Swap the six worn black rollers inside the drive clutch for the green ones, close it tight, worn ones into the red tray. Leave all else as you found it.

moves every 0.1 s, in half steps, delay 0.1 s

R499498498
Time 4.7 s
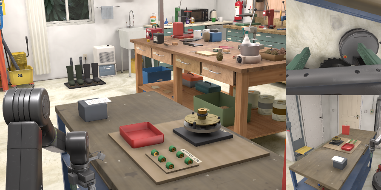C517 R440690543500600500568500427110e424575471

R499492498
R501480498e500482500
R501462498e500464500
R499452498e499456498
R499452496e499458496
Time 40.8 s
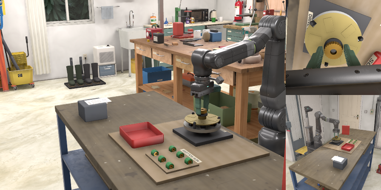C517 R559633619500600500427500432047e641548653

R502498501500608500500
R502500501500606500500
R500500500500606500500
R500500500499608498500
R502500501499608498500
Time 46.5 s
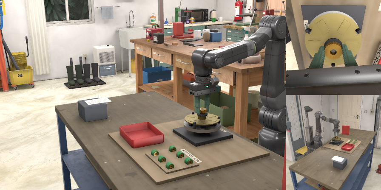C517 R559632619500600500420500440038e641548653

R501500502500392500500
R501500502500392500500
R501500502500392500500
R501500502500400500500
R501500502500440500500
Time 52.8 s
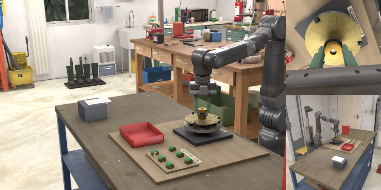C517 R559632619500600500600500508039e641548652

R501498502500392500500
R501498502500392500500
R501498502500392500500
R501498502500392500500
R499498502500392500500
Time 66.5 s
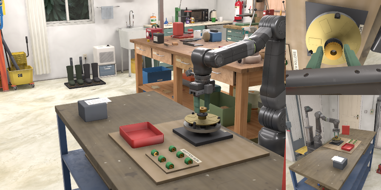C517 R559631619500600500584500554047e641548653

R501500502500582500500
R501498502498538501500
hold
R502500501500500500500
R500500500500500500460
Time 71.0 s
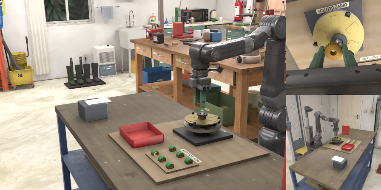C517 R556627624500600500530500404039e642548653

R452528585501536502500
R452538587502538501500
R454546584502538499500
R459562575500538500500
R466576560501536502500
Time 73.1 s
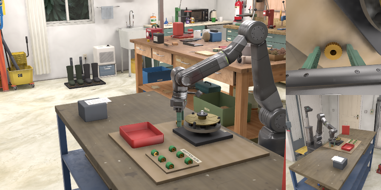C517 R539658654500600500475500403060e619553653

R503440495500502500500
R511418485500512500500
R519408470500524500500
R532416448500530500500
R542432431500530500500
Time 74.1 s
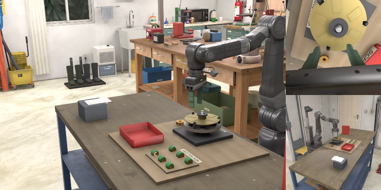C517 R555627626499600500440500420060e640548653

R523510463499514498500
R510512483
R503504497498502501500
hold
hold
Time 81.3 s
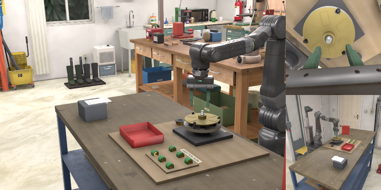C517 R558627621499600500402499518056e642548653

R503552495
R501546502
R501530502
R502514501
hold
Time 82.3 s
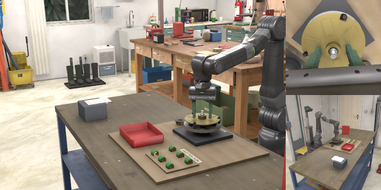C517 R559638619500600500402500521054e640548651

R502500501500500500460
R502498501500500500490
R501498502500500500490
R500498500498500501490
hold
hold
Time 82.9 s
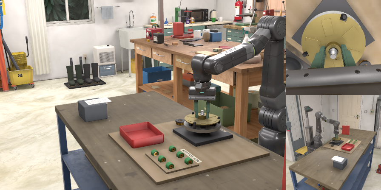C517 R559638619500600500402500522035e640548651

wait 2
R502480501
R502460501
R502442499
R502434493500504500500
R511448470502510499500
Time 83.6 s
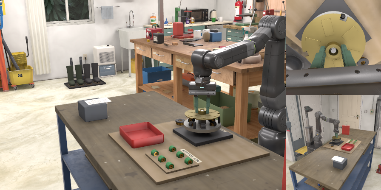C517 R559631619500600500402500522035e642548653

R523474445500516500500
R531496422500522500500
R534508409500526500500
R535516402500528500500
R535520404498528501500
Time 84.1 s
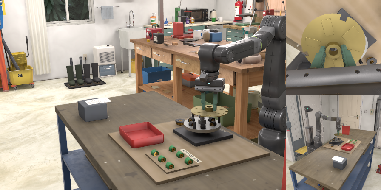C517 R565626602500600501408500538035e642548650

R534530409498528501500
R532544415500528500500
R526566431499528498500
R519582452498526499500
R510588477498520501500
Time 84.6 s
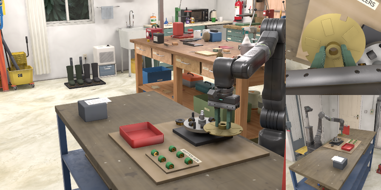C517 R574637578500600501421500562035e637550639

R505582495500514500500
R501560502
R501536504500502500513
R501516504
R501502504
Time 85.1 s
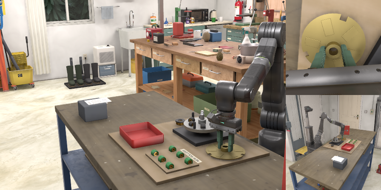C517 R575657574500600501429500570035e633553631

hold
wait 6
R501498504
hold
hold
R501500502
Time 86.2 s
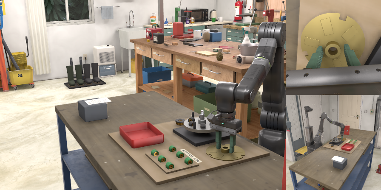C517 R575657574500600500429500570048e633553631

hold
R501496502
R501476504
R500456506
R494448518498504501500
R486452535498510501482
R475452556500514500500
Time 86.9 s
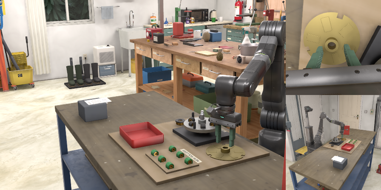C517 R574650576500600500429500571048e635552634

R467452573500516500500
R463452580500518500500
R463454582500518500500
R463456582502518499500
R463456582502518501500
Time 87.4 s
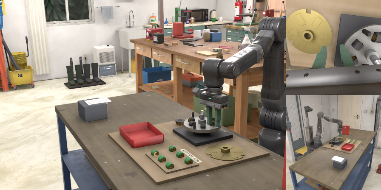C517 R565637595500600499441501581030e638549645

R464458577501516502500
R467460573500516500500
R476468558502512499500
R483478539502508499500
R492490518
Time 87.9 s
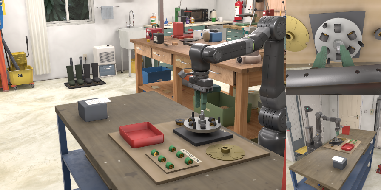C517 R556626615500600499454501589030e639548651

hold
R500500500
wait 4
R502500499
hold
hold
hold
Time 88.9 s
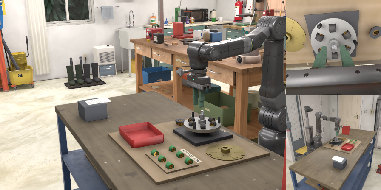C517 R555625617500600500456500590030e639548651

R488512495
R474526488501502502500
R469546483
R471560485
R482560492
R494550500
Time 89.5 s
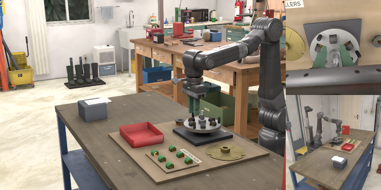C517 R548634614500600500456500590030e631550646

R502536501
R502524501
R502512501
hold
hold
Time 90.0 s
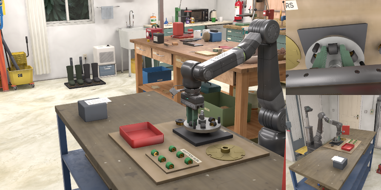C517 R547644613500600500456500590030e628551644

R502498499500500500470
hold
hold
hold
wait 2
R501478502
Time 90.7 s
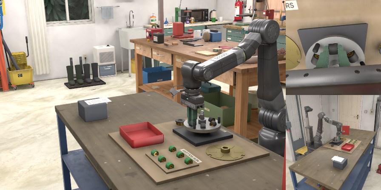C517 R547644613500600500456500590019e628551644

R501458502
R493454504
R479462506
R449480509
R421498512
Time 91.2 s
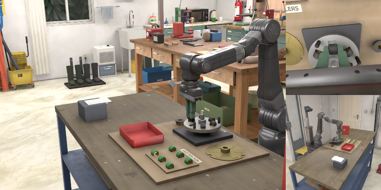C517 R545635614500600500456500590019e628551645

R403508517
R395512519
R395512519
R397512516
R397512518
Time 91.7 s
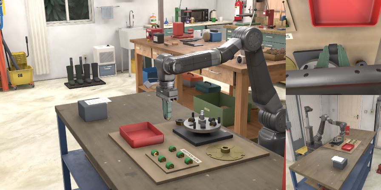C517 R519637618500600500456500590019e607559639

R397512518
R397514518
R401516517
R413518514
R433522511
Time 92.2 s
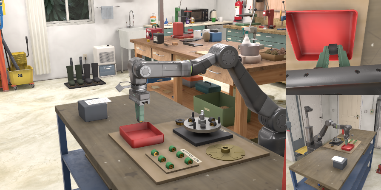C517 R489641622500600500456500590019e581577636

R463538508
R488552503
R500550500
R502538499498502501510
R502520499
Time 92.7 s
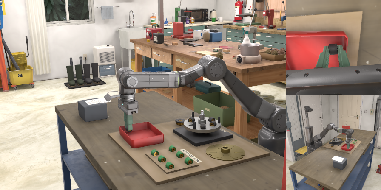C517 R479652624500600500456500590019e572587635

R502504499500500500500
hold
hold
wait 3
R504498501
hold
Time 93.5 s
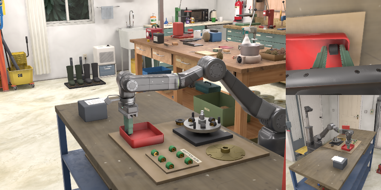C517 R479655624500600500457500590029e571588635

hold
hold
R502474499
R504452499500500500504
R512452491
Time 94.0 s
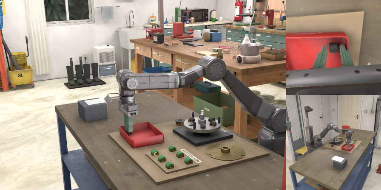C517 R479651624500600500457500590029e572588635

R523466477
R544480455
R563490438
R571494430
R572498428
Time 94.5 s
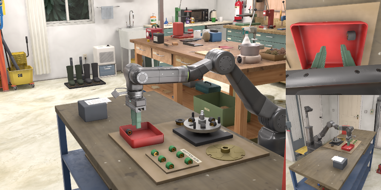C517 R490645613500600500457500590033e580580632

R572500426
R572500428500500500500
R572500428
R572500428
R571500430
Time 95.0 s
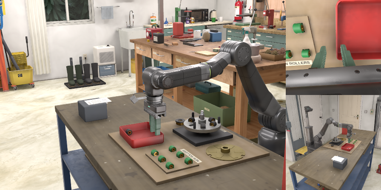C517 R510645592500600500457500590033e594571626

R565500433
R553498449
R537498466
R517500485
R505500497
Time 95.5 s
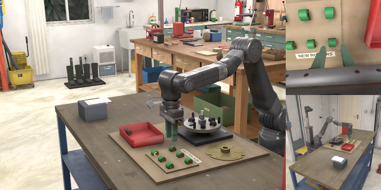C517 R524646578500600500457500590033e604567621

hold
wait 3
R501498504
hold
R501498504
hold
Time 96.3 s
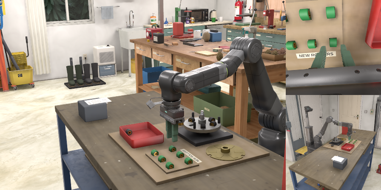C517 R524646578500600500457500590033e604567621

hold
R502522501500508500500
R504546501500514500500
R504548501500510500500
R502534501
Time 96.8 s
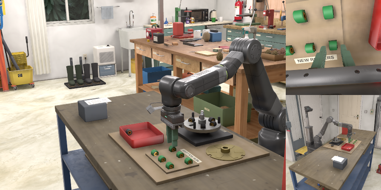C517 R524652578500600500463500593033e603567620

R503516503
hold
R501498502
R501498502500500500467
hold
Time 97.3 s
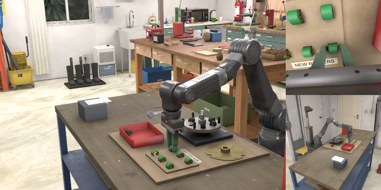C517 R524656578500600500463500593033e602568619

hold
hold
hold
hold
R502472501
R503448503
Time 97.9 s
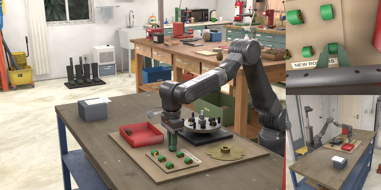C517 R524656578500600500463500593019e602568619

R513442517500498500500
R523448533
R537450555500498500500
R550452574500496500500
R555452585500494500500
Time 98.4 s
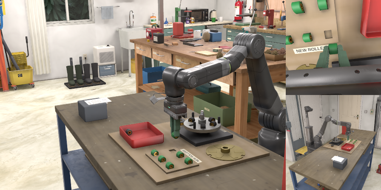C517 R529642585500600500462500593019e609562626

R557456584
R556464582500496500500
R554474581502496499500
R544498565501496498500
R530522544
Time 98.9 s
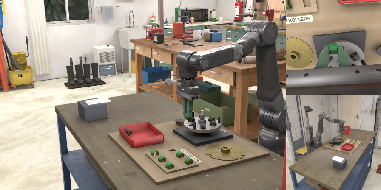C517 R543631607499600500458500591019e627551643

R514538521500498500500
R506542507
R502526501
hold
R501498502
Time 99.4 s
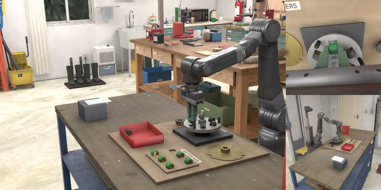C517 R547640613500600500457500590019e629551645

hold
hold
R502500499
hold
R501500498
hold
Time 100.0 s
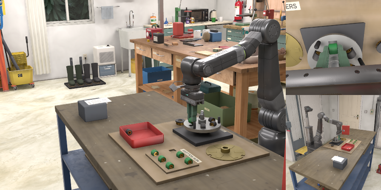C517 R547640613500600500457500590019e629551645

R502500499
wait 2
R502506501
R502512501
R501510504
R501506504
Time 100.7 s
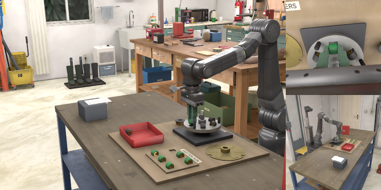C517 R547641613500600500457500590019e629551645

R501508504
R502510501
R502506499
hold
hold
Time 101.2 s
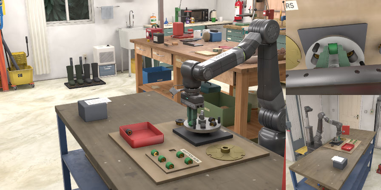C517 R547643613500600500457500590019e628551644

R502500501500500500510
hold
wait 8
R501498502
hold
hold
